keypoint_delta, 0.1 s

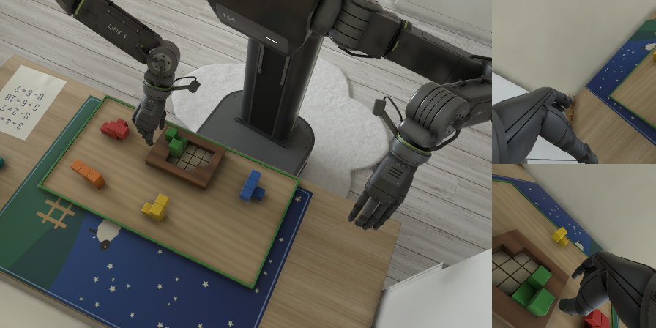R -158 911 523, -1 100 1, -41 1 -91, 25, tips 12 13 105, 12 65 106, 5 36 62, -9 34 55, -18 34 49. L 269 695 282, 0 100 0, 53 0 85, 81, tips 13 10 103, 18 -89 104, 3 -90 105, -11 -90 102, -24 -88 86. Base. Camera 1006, 6 90 44, 100 -7 0

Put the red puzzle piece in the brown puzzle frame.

R428500525504500502500499494t500500500i500500500m500500500r500500500l500500500 L500500501499500499500500499 B500500500
